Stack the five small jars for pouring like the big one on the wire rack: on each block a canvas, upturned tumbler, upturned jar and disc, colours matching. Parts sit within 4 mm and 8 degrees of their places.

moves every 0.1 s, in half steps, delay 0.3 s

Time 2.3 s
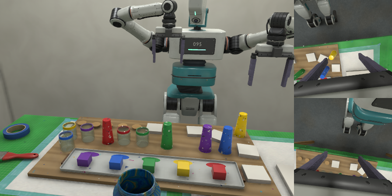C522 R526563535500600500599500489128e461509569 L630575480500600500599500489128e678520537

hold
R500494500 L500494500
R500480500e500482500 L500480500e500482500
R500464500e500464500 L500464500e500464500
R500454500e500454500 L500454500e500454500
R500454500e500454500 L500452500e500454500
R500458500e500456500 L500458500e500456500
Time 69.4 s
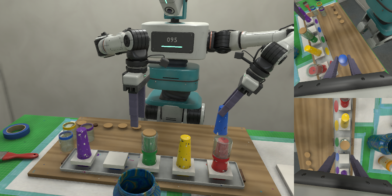C522 R489586417500600499471499404061e457533482 L569587440455587520542500591037e653523481

R391512542502520501500 L376454470500484500500e412454451
R391514542502520501500 L372464469499484502500e406460456
R391514542500520500500 L372470469499484502500e399468462
R392520540501520498500 L370478468499484502500e393476467
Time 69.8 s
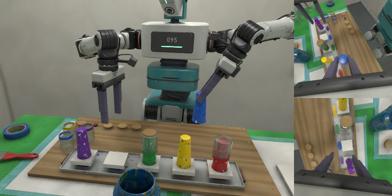C522 R465588426500600499458500409076e435537491 L544572434453587516532499595037e638513469

R393524541503518500500 L369484467499484502500e387484472
R396534541502518501500 L370494465499484502500e382494479
R400544539500518500500 L371506466499484502500
R413556531500516500500 L374526466496484502500
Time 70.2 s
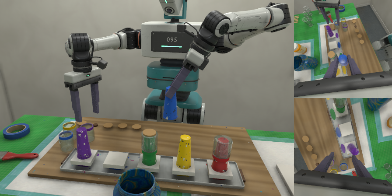C522 R442592435501600500445500417076e419539504 L515566428452587511521499598037e615505460

R431564524500514500500 L380546468496484502500
R455564517502510501500 L398574471499486502500
R477554511502506501500 L417596475499486502500
R492538504499504502500 L444610482497488500500
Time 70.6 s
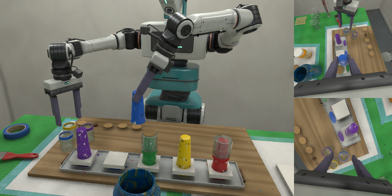C522 R422602443501600500435500424076e410543516 L487569421451587505510499600037e588506457

R497520500 L471608486497490500500
R500508500500502500500 L489582492497492500500
L499550494
L501522498
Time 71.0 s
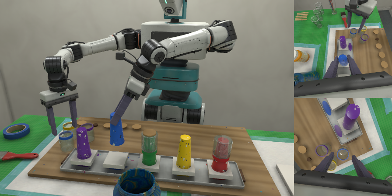C522 R417613445500600500431500427076e409547520 L471589417450587501501499600037e568519457

hold
hold
L501500498
R500502500
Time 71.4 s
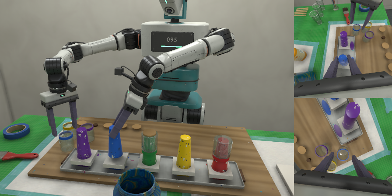C522 R417613445500600500431500428076e409548520 L470598417450587499498500600037e566526456

R500518500 L501506498
R500536500 L501512498
R500552500 L501516498
R503558500 L501516498
R503548500 L500514500
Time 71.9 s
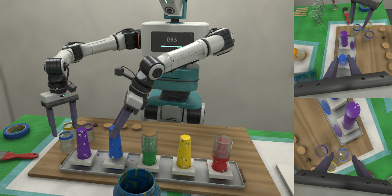C522 R417615445500600500431500428076e409548520 L470599416450587499498500600037e566526456

R500534500500500500476 L500510500500500500515
R497518500 L500506500
R500506500
hold
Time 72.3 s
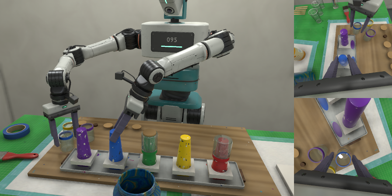C522 R417626445500600500431500428076e410552519 L470602416450587499498500600037e566528456

hold
hold
R500496500500500500495 L500496500
R500484500 L500490500e499490502
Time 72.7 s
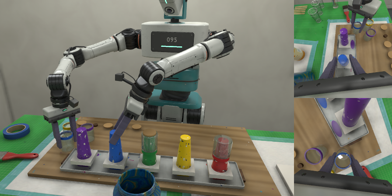C522 R417628445500600500431500428056e410553519 L470603416450587499498500600052e566528456

R506464499500500497500 L502480501e503480502
R523438502500504480500 L505460506499504509500
R542418503501508461500 L512442511497510518500
R559414503502508450500 L521436515497516528500
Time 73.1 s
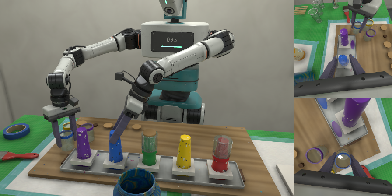C522 R417626445501600500431500428056e410553519 L470601416450587499498500600052e566527456

R572420503501508444500 L524438522497520535523
R576428504502510440500 L527442524496522539500
R578432505502512440500 L529444528495522541500
R578436505502512440500 L532446531494524543500
